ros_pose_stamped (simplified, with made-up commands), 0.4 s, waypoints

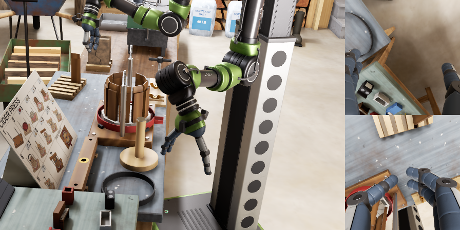R 446 -426 242, -6 -7 -100, -62 -78 10, 13, tips 0 -16 145, 12 14 146, -12 15 147. L 356 453 211, 0 0 -100, -50 86 0, 126, tips 0 75 145, 12 -74 147, -12 -74 147. Base. Camera 838 1478 905, -35 -83 -44, -93 35 8
right_pose: {position: {x: 0.4457, y: -0.4263, z: 0.2421}, orientation: {x: 0.942, y: -0.331, z: -0.018, w: 0.045}}
right_gripper: {position: 0.0134}
right_thumb: {thumb_x: 0.0000, thumb_y: -0.0160, thumb_z: 0.1452}
right_index: {index_x: 0.0115, index_y: 0.0145, index_z: 0.1463}
right_middle: {middle_x: -0.0115, middle_y: 0.0147, middle_z: 0.1467}
left_pose: {position: {x: 0.3558, y: 0.4527, z: 0.2106}, orientation: {x: 0.261, y: -0.965, z: 0.001, w: 0.003}}
left_gripper: {position: 0.1261}
left_thumb: {thumb_x: 0.0000, thumb_y: 0.0752, thumb_z: 0.1454}
left_index: {index_x: 0.0115, index_y: -0.0741, index_z: 0.1465}
left_middle: {middle_x: -0.0115, middle_y: -0.0741, middle_z: 0.1465}
base: {forward: 0.0000, left: 0.0000, turn_left: 0.000}

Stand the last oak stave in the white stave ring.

right_pose: {position: {x: 0.4864, y: -0.5486, z: 0.2102}, orientation: {x: 0.964, y: -0.261, z: -0.011, w: 0.037}}
right_gripper: {position: 0.0133}
right_thumb: {thumb_x: 0.0000, thumb_y: -0.0158, thumb_z: 0.1450}
right_index: {index_x: 0.0115, index_y: 0.0147, index_z: 0.1463}
right_middle: {middle_x: -0.0115, middle_y: 0.0150, middle_z: 0.1469}
left_pose: {position: {x: 0.3554, y: 0.4523, z: 0.2109}, orientation: {x: 0.261, y: -0.965, z: 0.001, w: 0.002}}
base: {forward: -0.0001, left: 0.0001, turn_left: 0.000}
